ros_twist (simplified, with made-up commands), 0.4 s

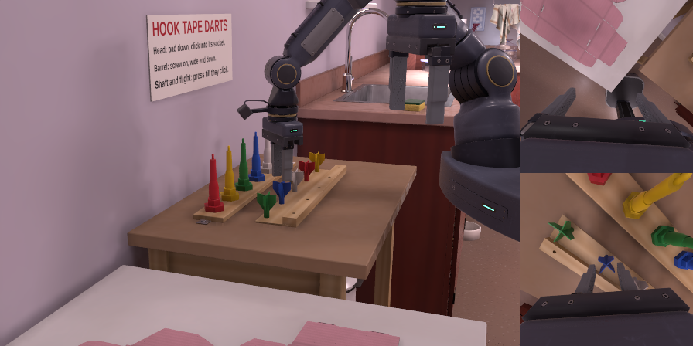R 499 -251 915, 0 0 -100, 24 -97 0, 38. L 431 270 1139, 0 0 -100, 0 -100 0, 110. Camera 781 1034 1266, -17 -95 -26, -98 18 0

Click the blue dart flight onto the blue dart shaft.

right_twist: {linear: {x: -0.001, y: 0.001, z: -0.059}, angular: {x: 0.00, y: 0.00, z: 0.00}}
right_gripper: {position: 0.038}
left_twist: {linear: {x: 0.000, y: 0.000, z: 0.000}, angular: {x: 0.00, y: 0.00, z: 0.00}}
left_gripper: {position: 0.110}
